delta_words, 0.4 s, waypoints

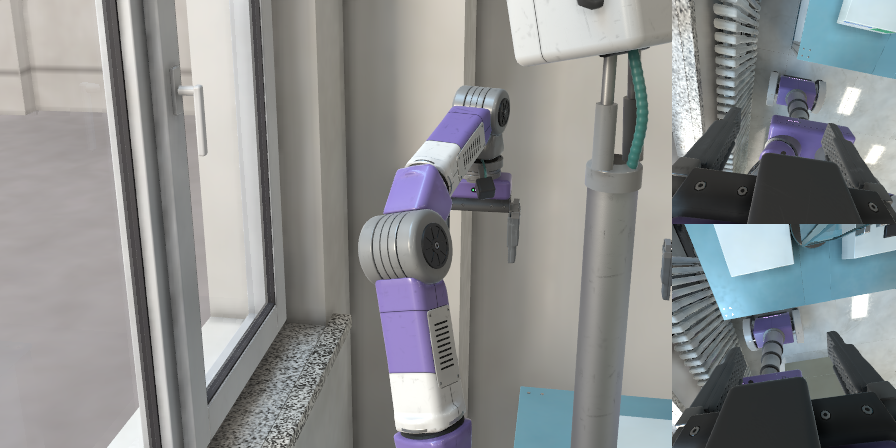R 566 671 1455, 0 100 0, 97 0 -22, 94. L 204 579 1428, 0 100 0, 97 0 -22, 94. Camera 1153, -1 35 94, 100 3 0

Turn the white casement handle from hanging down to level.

R up 35 L up 35
